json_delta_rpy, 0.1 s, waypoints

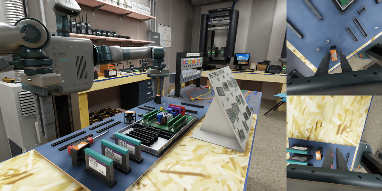R 508 -304 108, 0 0 -100, -100 -5 0, 13. L 405 395 65, 0 0 -100, -47 -88 0, 33. Camera 993 -475 325, -61 75 -24, 78 63 0

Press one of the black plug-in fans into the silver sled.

{"right": {"position": {"x": 0.4, "y": -0.5, "z": -0.4}, "rotation": {"roll": -0.3, "pitch": -0.2, "yaw": 0.5}}, "left": {"position": {"x": -0.1, "y": 0.5, "z": -10.9}, "rotation": {"roll": -0.5, "pitch": -0.1, "yaw": 0.2}}}
